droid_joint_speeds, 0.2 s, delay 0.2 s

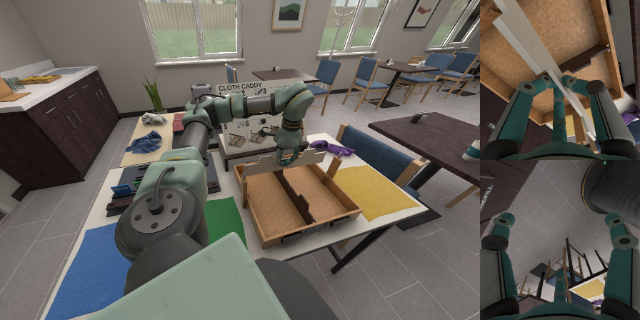R joints -3 125 5 120 -84 88 92, 335 -406 241, 0 0 -100, 0 100 0, 142, tips 0 -82 147, 71 41 147, -71 41 147. L joints 90 65 -80 105 -131 124 71, 453 382 143, 0 0 -100, 27 96 0, 1, tips 0 11 147, 6 -5 145, -5 -5 146. Torso joints 353. Base. Head 58 40. Camera 70 72 547, 40 65 -64, 85 -53 0

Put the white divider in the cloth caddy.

[0.00, 0.00, 0.00, 0.00, 0.00, 0.00, 0.00, 0.00, 0.000, 0.000, 0.000, 0.000, 0.000, 0.000, 0.000, 0.000, 0.000, -0.06, -0.08, 0.04, 0.14, -0.01, 0.00, 0.23, 0.92, 0.000, 0.000, 0.000, 0.000, 0.000, 0.000, 0.000, 0.000, 0.000, 0.000, 0.000, 0.000, 0.00, 0.00, 0.00]
